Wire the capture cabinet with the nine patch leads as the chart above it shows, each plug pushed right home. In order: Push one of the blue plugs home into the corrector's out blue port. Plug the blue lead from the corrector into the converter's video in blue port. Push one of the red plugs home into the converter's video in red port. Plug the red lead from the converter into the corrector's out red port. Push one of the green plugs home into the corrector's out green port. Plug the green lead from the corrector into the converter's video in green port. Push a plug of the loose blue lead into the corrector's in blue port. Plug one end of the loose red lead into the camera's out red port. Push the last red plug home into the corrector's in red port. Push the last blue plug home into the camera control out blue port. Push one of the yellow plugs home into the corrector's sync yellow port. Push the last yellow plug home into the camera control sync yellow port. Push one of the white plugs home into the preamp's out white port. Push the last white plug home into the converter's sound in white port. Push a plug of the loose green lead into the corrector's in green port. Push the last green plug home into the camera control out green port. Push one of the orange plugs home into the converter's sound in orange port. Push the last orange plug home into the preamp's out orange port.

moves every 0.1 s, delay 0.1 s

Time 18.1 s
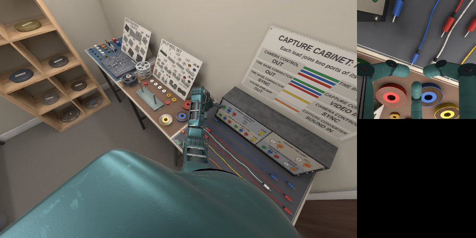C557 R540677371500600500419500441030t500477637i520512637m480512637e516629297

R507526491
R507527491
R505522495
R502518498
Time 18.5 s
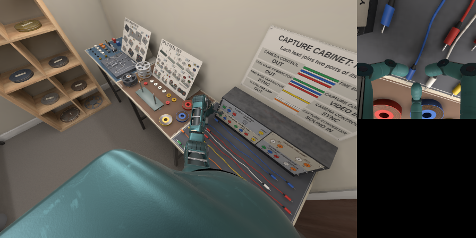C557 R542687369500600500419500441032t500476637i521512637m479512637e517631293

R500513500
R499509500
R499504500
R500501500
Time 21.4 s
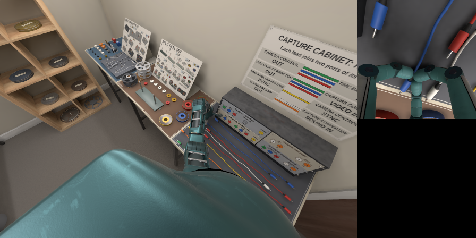C557 R542690368500600500419500441004t500485636i503502636m490506635e517632293

R501485499i494497496
R503481495501501501500m503498498
R508478489504510504500
R514478482508522508500
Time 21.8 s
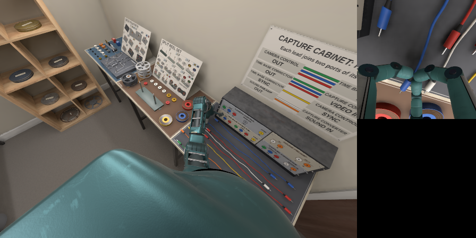C557 R543684367499600502418500443003t500485636i503502636m490506635e518633291

R520481475511531512500i494496495
R524484469513535515500t500506497i493496495m504497498
R527488465514537515500i492495494m505497497
R529492463514538515500t500507496
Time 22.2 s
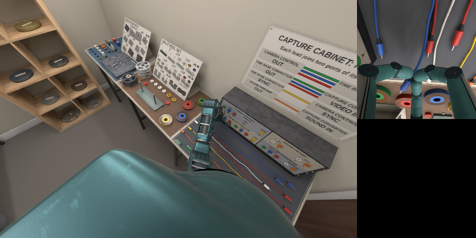C557 R553675354485595527401487492003t500485637i503502637m491505635e522640279

R531496463514537515500m506497496
R532500465514537515500
R532504469513538516500
R531507475513537515500
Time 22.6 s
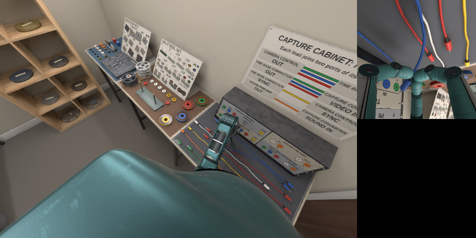C557 R565674342486584552413465535003t500485637i503502637m491505635e525645265

R529511484512532513500
R527514491510526510500
R522514500505515506500
R516513505t500505497i494496495m503498498
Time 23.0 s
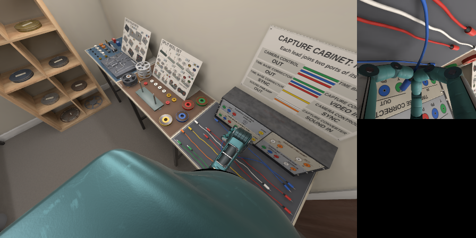C557 R578679336499573569443443559003t500485637i503502637m491505635e526645260

R509507505500501500500
hold
hold
hold
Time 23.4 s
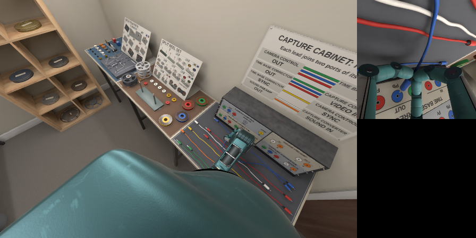C557 R581681337500572569445442560003t500485637i503502637m491505635e527645261

hold
R503500502500499499500
R506500505500497498500
R508499506500498498500
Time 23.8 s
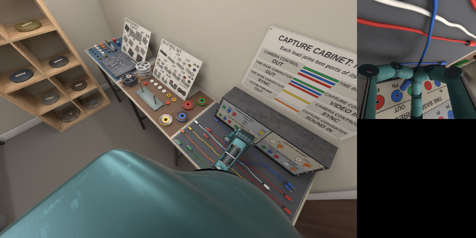C557 R582681338500572569443443560003t500485637i503502637m491505635e528645262

R507499505
R505500504
R504500504
R504499503
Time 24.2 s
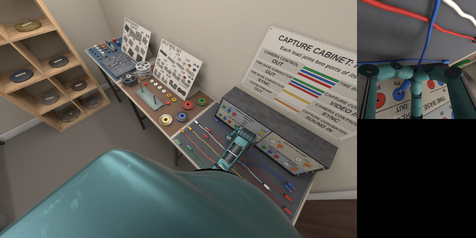C557 R584681340500572569442444559003t500485637i503502637m491505635e530644264

R503498501
R502497499501501499500
R502496498502502498500
R502494498502503497500t500506497
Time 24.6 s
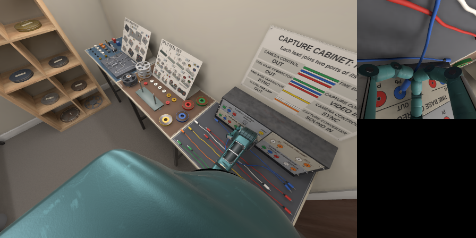C557 R585681340501572570442444559003t500485637i503502637m491505635e530644264

R502493497503504497500t500507496i493496494m504497497
R503493497503504497500i492495493m505497496
R504494497503504496500t500507496i491495493m506497496
R504494498503504496500
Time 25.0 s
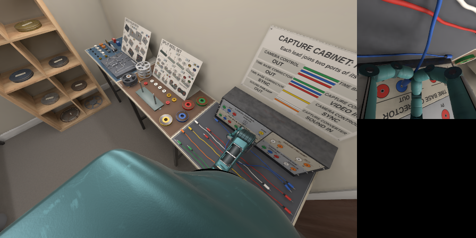C557 R586678339508569572443444560003t500485637i503502636m491505635e527645261

R503493499503504496500
R504495501
R505497503502501499500
hold
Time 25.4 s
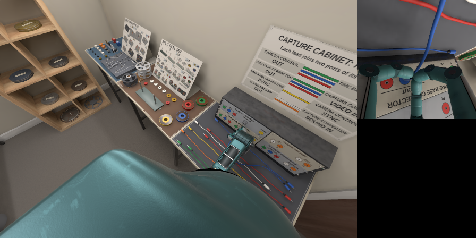C557 R587676338514567573443445561003t500485637i503502636m491505635e526646260

hold
Rt500508495
hold
Rt500507495
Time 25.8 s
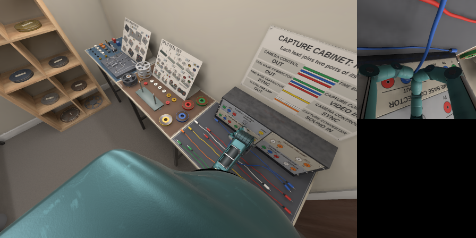C557 R588676338514566574444444561003t500485637i503502636m491505635e526646260

R501500501t500504497i497498496m502499498
R500500500500500500500t500498498i507504499m496503500
R499499498t500494500i514508500m491505501
R498498496t500493501i516509501m491505502
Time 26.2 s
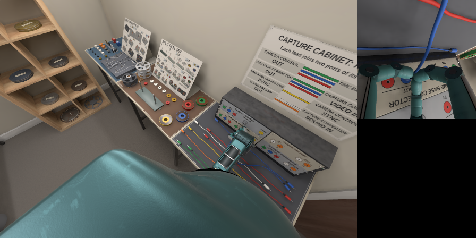C557 R588676338514566574444444561006t500484636i505503635m489506635e526646260

R496495491t500495501
R494492486t500498500i506503501
R491489481i501501500
R489488479501501501500
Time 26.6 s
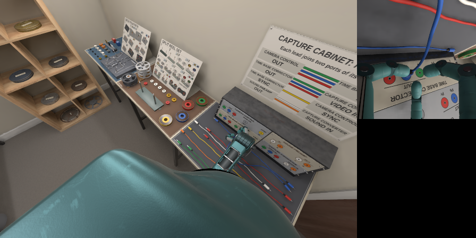C557 R586673333514566574444444561026t500478637i519511637m482510636e523647256

R489490483506508507500
R490492489512515515500
R492494493518522522500
R494496496522527526500
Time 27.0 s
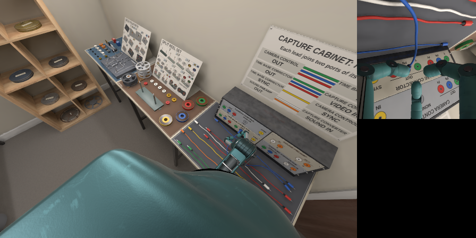C557 R581668327518556581470425559026t500478637i519511637m482511636e519648251

R496498499524529528500
R499500502524530529500
R501503505524530529500
R503506507524530529500
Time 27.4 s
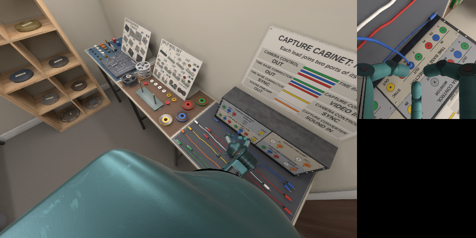C557 R580668327534539586520408534026t500478637i519511637m482511636e514649246

R505507508524530529500
R505509509524529528500
R505511509523528527500
R505512508522526525500
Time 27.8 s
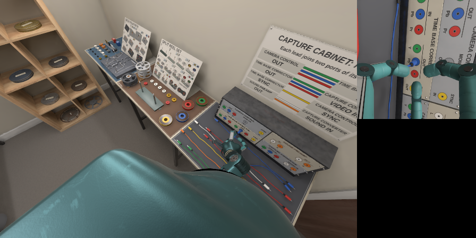C557 R583671331559528575565427476026t500478637i519511637m482511636e509649242

R505511507518522521500
R503509505513516516500
R502505503508509509500
hold
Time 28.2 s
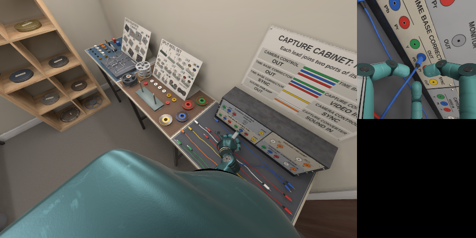C557 R585675333570530565570452446026t500478637i519511637m482511636e508649242

hold
hold
R507501506503499496500
R513503513506499493500t500503500i497498500m502499500
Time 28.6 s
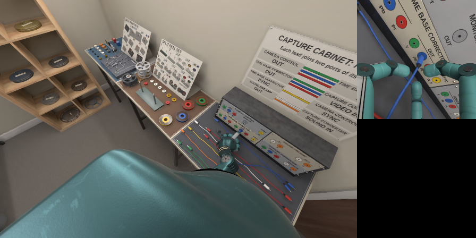C557 R586675333570528565569452446026t500478637i519511637m482511636e509649242

R514503513505500493500t500504498i496497497m504498497
R511502510503500495500t500502500i498499500m502499500
R508500507502500498500t500501499i498499499m501499499
R506499505t500505497i493496496m507496496
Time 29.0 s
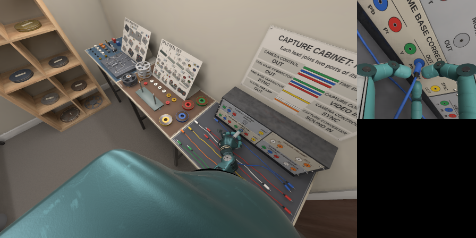C557 R591676338572518567565450443020t500481636i516509635m484509635e513649246

R503500503t500501501i499499501m501499501
Rt500503501i497498501m503498501
Rt500502502i499499503m501499503
Rt500504500i497498501m503498501
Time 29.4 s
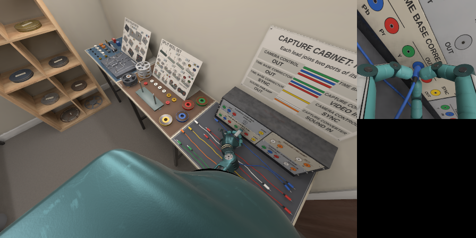C557 R592676340572517567565451442014t500484636i513507636m487508636e514649247

R500500500t500504500i496498500m504498500
Rt500499500i496497500m499500500
Rt500503497i495497496m505497496
Rt500511492i486492488m514492488
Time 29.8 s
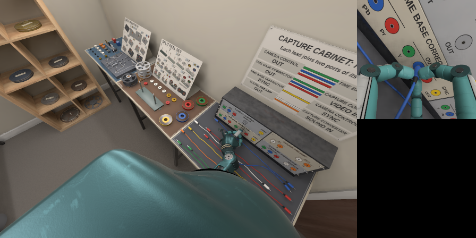C557 R592676340572517567565451442010t500486637i510506637m488507637e514649247

Rt500515489i483490483m519489483
Rt500513491m518490485
Rt500514489i481489481m520489482
R500502500t500516488i479488478m522487480
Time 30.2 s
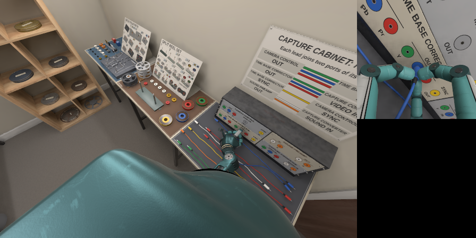C557 R593676340572517567565451442007t500488635i510506636m489506636e514649247

R501502501t500517486i477487475m523486477
R502502502
R503502504
R505502506
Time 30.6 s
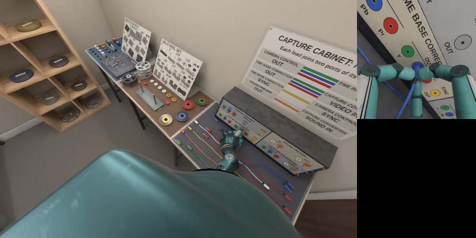C557 R593676340572517567565451442007t500488635i510506636m489506636e515649248

R507502507
R509502508
R510502510
R510502510i477487477
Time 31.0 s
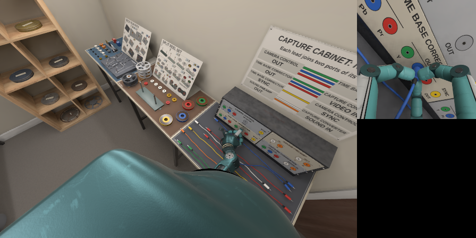C557 R595676342572517567565451442008t500488635i510506635m489506635e517649250

R508503508
hold
hold
R505503505
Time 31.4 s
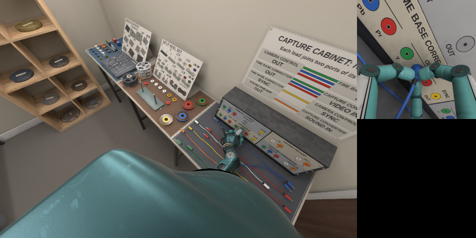C557 R595676343572517567565451442008t500488635i510506635m489506635e518649250

R502502502t500513490i482489484m519489484
R501502501t500505497i493496495m507496495
R500501501t500499500i499500500m501500500
Rt500498500i501500500m499500500
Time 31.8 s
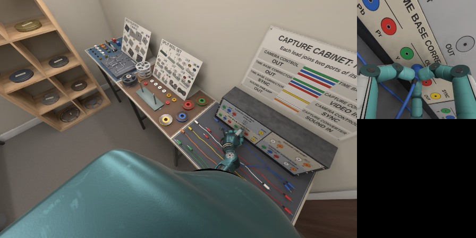C557 R594676341572517567565451442008t500487635i510506635m489506635e515649248

R500500501t500498500i502501500m498501500
R500500500t500498500m498501500
R498500498t500494500i506504500m495503500
R492499493499500501500t500493500i506504500m494503500
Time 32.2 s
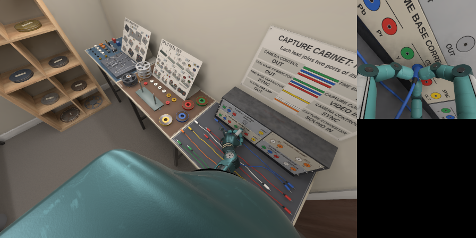C557 R593676341572518567565451443014t500484635i512507635m486508636e515649247

R487498488497500503500t500495501i506503501m495503501
R482496483495500505500
R480495480494501508500i502501501
R484494482498508511500
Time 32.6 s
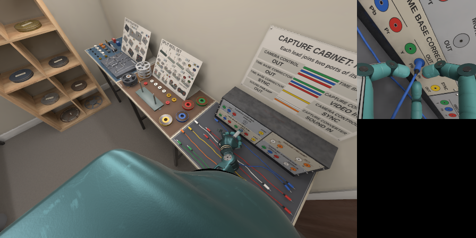C557 R587675335571526566568451445025t500479636i518510636m482511636e509649242

R491492483502515514500
R499490476505522519500
R508489467506527523500
R518489459507530525500
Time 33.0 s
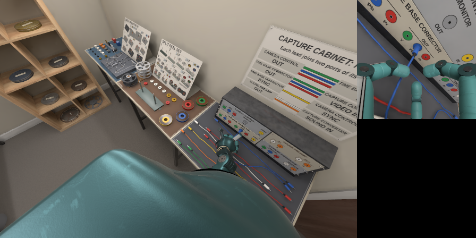C557 R586671322577545544559474424026t500479636i518510636m482511636e504649238

R527490454507530524500
R533492453506528523500
R537493453506527523500
R540494453506527522500
